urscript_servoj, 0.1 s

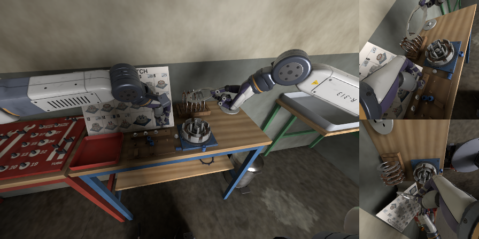R joints 103 75 -83 121 -78 62 3, 527 -218 1069, 69 70 -16, -12 -11 -99, 0, tips 15 41 124, 16 53 125, 6 45 63, -10 43 56, -22 42 51. L joints 106 29 -94 109 80 -60 44, 511 -18 978, 0 0 -100, -75 67 0, 4, tips 15 -33 125, 16 -60 125, 7 -44 75, -10 -40 66, -21 -39 60. Torso joints 586. Base. Camera 133 -15 1306, 75 -13 -65, -18 -98 0
servoj([1.8037, 1.3081, -1.4411, 2.1080, -1.3573, 1.0785, 0.0529]) # right
rq_move(255) # right
set_thumb([0.015, 0.041, 0.124]) # right
set_index([0.016, 0.053, 0.125]) # right
set_middle([0.006, 0.045, 0.063]) # right
set_ring([-0.010, 0.043, 0.056]) # right
set_little([-0.022, 0.042, 0.051]) # right
servoj([1.8584, 0.5134, -1.6422, 1.9069, 1.3964, -1.0553, 0.7720]) # left
rq_move(246) # left
set_thumb([0.015, -0.033, 0.125]) # left
set_index([0.016, -0.060, 0.125]) # left
set_middle([0.007, -0.044, 0.075]) # left
set_ring([-0.010, -0.040, 0.066]) # left
set_little([-0.021, -0.039, 0.060]) # left
set_torso([0.586])
set_base([0.000, 0.000, 0.0000])

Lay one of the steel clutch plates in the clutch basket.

servoj([1.6743, 1.4250, -1.4788, 2.2216, -1.3771, 0.8285, 0.0427]) # right
set_thumb([0.018, 0.053, 0.120]) # right
set_index([0.019, 0.041, 0.121]) # right
set_ring([-0.011, 0.042, 0.056]) # right
set_index([0.016, -0.060, 0.126]) # left
set_ring([-0.010, -0.040, 0.067]) # left
